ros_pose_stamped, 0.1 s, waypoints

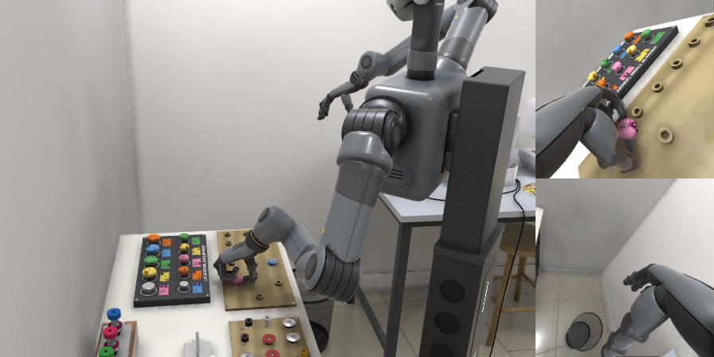R 444 -414 306, 0 0 -100, 100 0 0, 96, tips 17 -13 122, 29 106 123, 6 107 125, -18 107 121. L 417 209 5, 0 0 -100, -92 -38 0, 24, tips 17 -19 107, 26 -74 108, 6 -44 75, -13 -41 67. Base. Camera -336 1243 818, 50 -78 -37, -84 -54 2
right_pose: {position: {x: 0.4437, y: -0.4135, z: 0.3060}, orientation: {x: 0.707, y: 0.707, z: 0.001, w: 0.000}}
right_gripper: {position: 0.0960}
right_thumb: {thumb_x: 0.0168, thumb_y: -0.0127, thumb_z: 0.1219}
right_index: {index_x: 0.0291, index_y: 0.1060, index_z: 0.1235}
right_middle: {middle_x: 0.0056, middle_y: 0.1070, middle_z: 0.1246}
right_ring: {ring_x: -0.0180, ring_y: 0.1068, ring_z: 0.1211}
left_pose: {position: {x: 0.4167, y: 0.2088, z: 0.0053}, orientation: {x: -0.832, y: 0.555, z: 0.000, w: 0.000}}
left_gripper: {position: 0.0236}
left_thumb: {thumb_x: 0.0173, thumb_y: -0.0187, thumb_z: 0.1074}
left_index: {index_x: 0.0265, index_y: -0.0740, index_z: 0.1083}
left_middle: {middle_x: 0.0056, middle_y: -0.0436, middle_z: 0.0747}
left_ring: {ring_x: -0.0131, ring_y: -0.0406, ring_z: 0.0666}
base: {forward: 0.0000, left: 0.0000, turn_left: 0.000}

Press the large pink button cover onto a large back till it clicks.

right_pose: {position: {x: 0.4435, y: -0.4132, z: 0.3062}, orientation: {x: 0.707, y: 0.707, z: 0.001, w: 0.000}}
left_pose: {position: {x: 0.4167, y: 0.2086, z: 0.0022}, orientation: {x: -0.835, y: 0.551, z: 0.000, w: 0.003}}
left_gripper: {position: 0.0190}
left_thumb: {thumb_x: 0.0183, thumb_y: -0.0237, thumb_z: 0.1064}
left_index: {index_x: 0.0265, index_y: -0.0700, index_z: 0.1073}
left_middle: {middle_x: 0.0056, middle_y: -0.0439, middle_z: 0.0745}
left_ring: {ring_x: -0.0131, ring_y: -0.0406, ring_z: 0.0656}
base: {forward: -0.0001, left: 0.0000, turn_left: -0.001}
